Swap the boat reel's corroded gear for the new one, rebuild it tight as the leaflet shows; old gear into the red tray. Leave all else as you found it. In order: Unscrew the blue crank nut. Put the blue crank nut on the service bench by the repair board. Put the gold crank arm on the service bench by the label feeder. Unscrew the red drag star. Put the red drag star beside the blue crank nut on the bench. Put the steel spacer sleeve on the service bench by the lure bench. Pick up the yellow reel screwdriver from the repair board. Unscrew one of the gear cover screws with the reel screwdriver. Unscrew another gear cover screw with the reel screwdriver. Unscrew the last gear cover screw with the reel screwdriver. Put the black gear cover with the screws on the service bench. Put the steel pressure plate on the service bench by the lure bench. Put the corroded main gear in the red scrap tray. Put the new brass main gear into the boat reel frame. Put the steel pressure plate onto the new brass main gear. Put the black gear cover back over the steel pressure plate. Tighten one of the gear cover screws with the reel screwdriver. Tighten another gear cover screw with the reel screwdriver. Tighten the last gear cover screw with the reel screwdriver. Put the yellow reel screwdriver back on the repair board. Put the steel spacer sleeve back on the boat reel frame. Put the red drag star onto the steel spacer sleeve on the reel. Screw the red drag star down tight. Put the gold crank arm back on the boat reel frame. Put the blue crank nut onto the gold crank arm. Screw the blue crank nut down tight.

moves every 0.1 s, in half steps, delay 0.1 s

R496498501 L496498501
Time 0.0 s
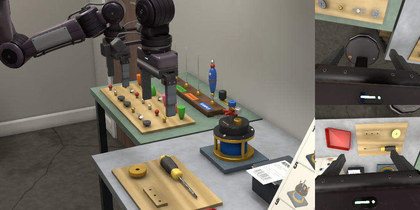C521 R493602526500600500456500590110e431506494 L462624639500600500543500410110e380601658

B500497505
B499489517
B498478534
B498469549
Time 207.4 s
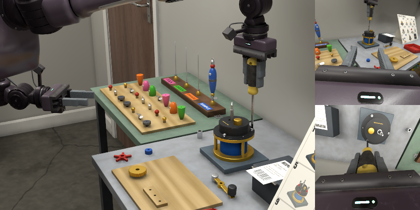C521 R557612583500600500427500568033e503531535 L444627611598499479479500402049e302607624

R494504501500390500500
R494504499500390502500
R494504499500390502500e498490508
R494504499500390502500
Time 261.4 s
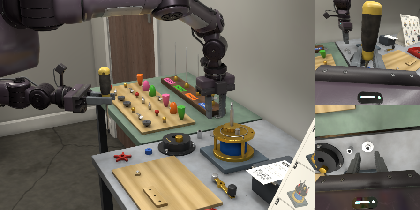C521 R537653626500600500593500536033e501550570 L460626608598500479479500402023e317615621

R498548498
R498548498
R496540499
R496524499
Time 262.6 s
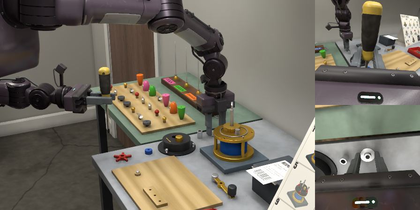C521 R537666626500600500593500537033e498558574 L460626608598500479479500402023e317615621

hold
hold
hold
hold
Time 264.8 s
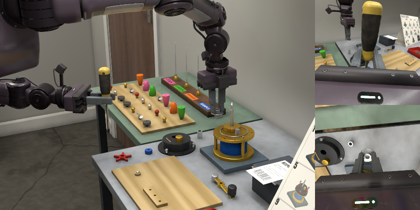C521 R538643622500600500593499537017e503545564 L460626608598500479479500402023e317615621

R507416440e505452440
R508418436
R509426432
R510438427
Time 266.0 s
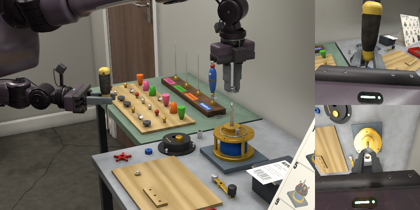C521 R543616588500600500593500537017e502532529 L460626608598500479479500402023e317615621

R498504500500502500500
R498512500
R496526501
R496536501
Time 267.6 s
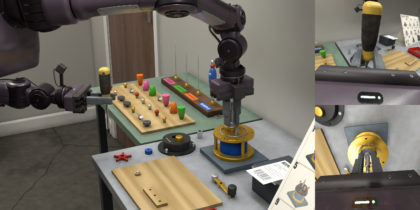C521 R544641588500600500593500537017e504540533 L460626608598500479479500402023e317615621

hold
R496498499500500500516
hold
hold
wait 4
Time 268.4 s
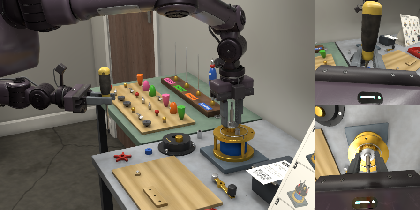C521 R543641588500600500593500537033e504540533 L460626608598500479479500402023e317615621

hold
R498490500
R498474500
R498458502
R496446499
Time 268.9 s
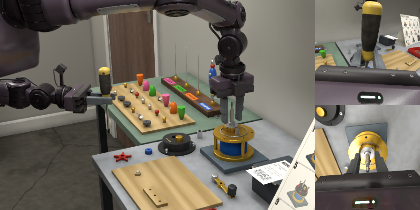C521 R544638588500600500593500537033e504539533 L460626608598500479479500402023e317615621

R496438499
R498434500
R498444500
R498462500
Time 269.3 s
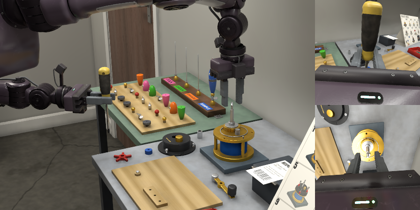C521 R544624587500600500593500537033e503534529 L460626608598500479479500402023e317615621

R493470503500506500500
R487466506500516500500
R474470509500536500540
R460484517500562500540
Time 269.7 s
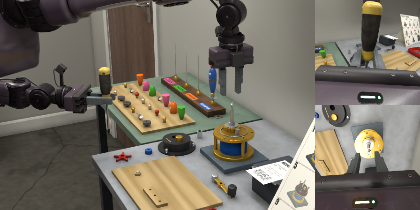C521 R541617589500600500597500523033e502533528 L460626608598500479479500402023e317615621

R447500522498582500540e500492508
R440508527498592500540e500488510
R439510529500598500540e501496506
R438512527500600500540
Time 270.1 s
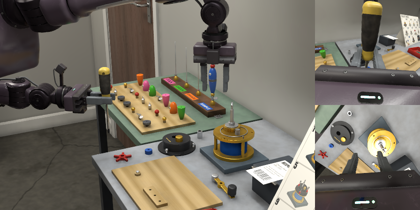C521 R531618594500600499594500466053e502532529 L460626608598500479479500402023e317615621

R438514527500600500540
R440516525500600500530e503500515
R447522522500598500500e503496517
R455534520500598498500e505508517
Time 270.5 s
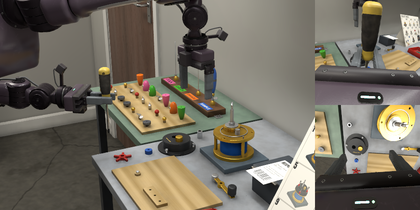C521 R517623600500600499537500407105e503533532 L460626608598500479479500402023e317615621

R462548515500600500500e506522520
R471554513502600500500e506526522
R473558511500598500500
R473558511500598500500
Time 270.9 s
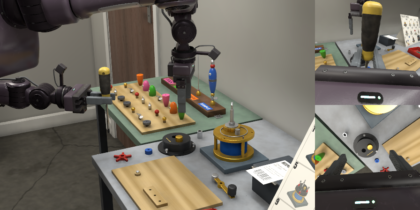C521 R511635603499600499463499407105e504538536 L460626608598500479479500402023e317615621

R473558511500596498500
R476554510500592498500
R480546506500578500500
R487532504500554500500
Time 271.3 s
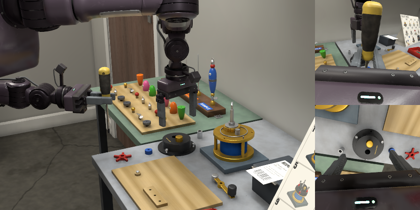C521 R506646605500600499416499445105e505544539 L460626608598500479479500402023e317615621

R491516502502530498500
R496504501502512498500
R498498500500502500500
R498498500
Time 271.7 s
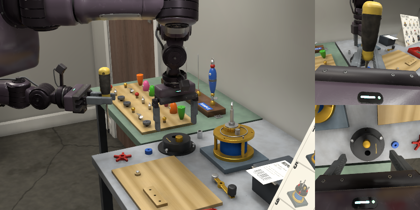C521 R505649606500600500407500463105e505547540 L460626607598500479479500402023e317615621

hold
R496498499500500500500
R496500499
R498508500
R498518500
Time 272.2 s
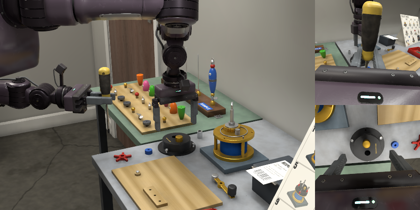C521 R505650606500600500407500463105e505547540 L460626608598500479479500402023e317615621

R498536500
R498548500
R498550500
R498540500
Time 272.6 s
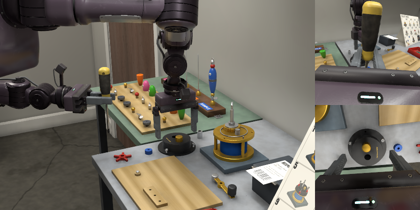C521 R505657606500600500407500463105e505551542 L460626608598500479479500402023e317615621

R496526499
R496512501
hold
hold
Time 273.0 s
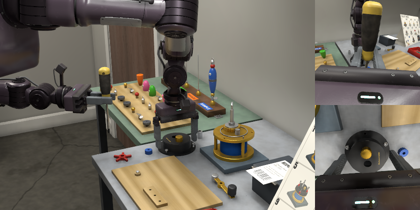C521 R505664606500600500407500463105e505554544 L460626608598500479479500402023e317615621

R498498500500500500460
R498498500500500500460
R498498500500500500460
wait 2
R498498500500500500460
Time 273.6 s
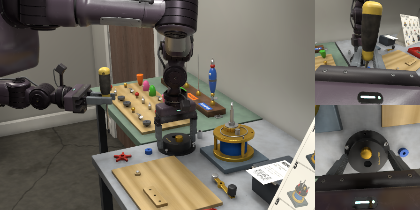C521 R505664606500600500407500463084e505554544 L460626608598500479479500402023e317615621

R498498500500500500460
R498498500500500498490
R496498499500500498490
R496498499500500500490
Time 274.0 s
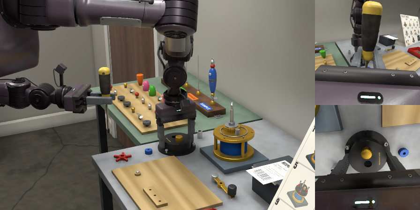C521 R505664606500600500407500463083e505554544 L460626608598500479479500402023e317615621

hold
R498498500
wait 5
R498494500
R498490500
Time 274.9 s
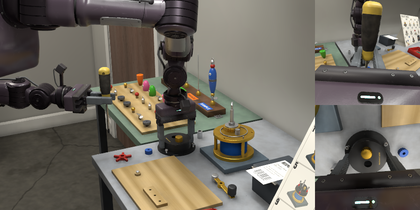C521 R505664606500600500407500463083e505554544 L460626608598500479479500402023e317615621

R498482500
R498474500
R498454500e502476492
R500434500e502470490
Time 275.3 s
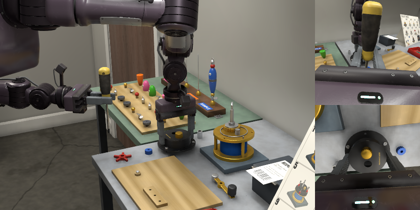C521 R505658606500600500407500463083e505551542 L460626608598500479479500402023e317614621

R505418495e502464480
R514408490
R523404486
R530406481e495460475
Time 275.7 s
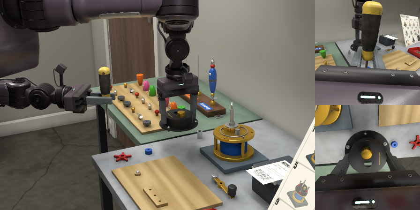C521 R508641604500600500407500463083e505545537 L460626608598500479479500402023e317615621

R534408480e493448482
R536412481e491446484
R546428474e490456488
R557446466498500500500e492472488
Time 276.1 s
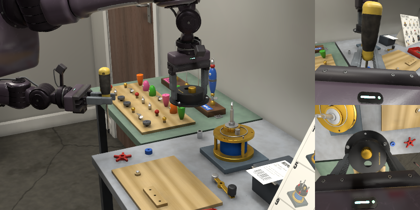C521 R518621599500600500407500463083e502532530 L460626608598500479479500402023e317615621

R573466461e495488485
R582484455e498498491
R584492455e499500496
R577492458e501500504
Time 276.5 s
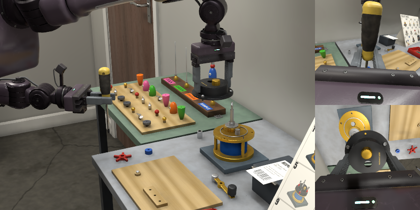C521 R533616591499600500407499463083e501531527 L460626608598500479479500402023e317615621

R555494468e502500509
R532494482e501498506
R514496492
hold
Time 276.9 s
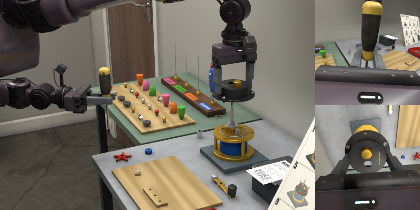C521 R545616585499600500407499463083e501531528 L460626608598500479479500402023e317615621

R496498499
hold
hold
R496506499
R496518499500502500500
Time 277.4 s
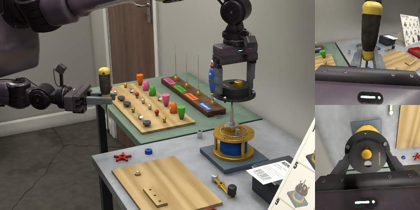C521 R545616585500600500407499463083e502531528 L460626608598500479479500402023e317615621

R498536500
R498552500
R496566499502500498500
R496570499
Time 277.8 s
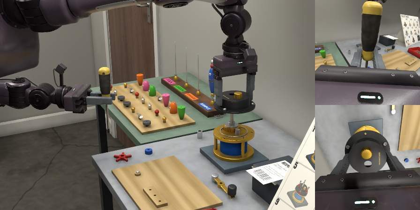C521 R545628585500600500407500464083e502535529 L460626608598500479479500402023e317615621

R496562499
R498548500500500500500
R498530500
R496514499
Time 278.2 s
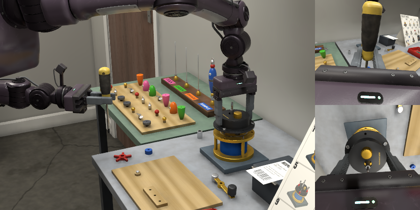C521 R545639585499600500407499464083e503539531 L460626608598500479479500402023e317615621

R496502499
hold
hold
R498498502
hold
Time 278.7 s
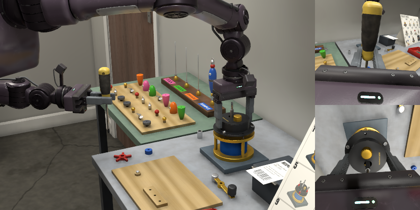C521 R545640584500600500407500464083e503540531 L460626608598500479479500402023e317615621

R498500500
R498502500498500498500
R498504500
R496504501
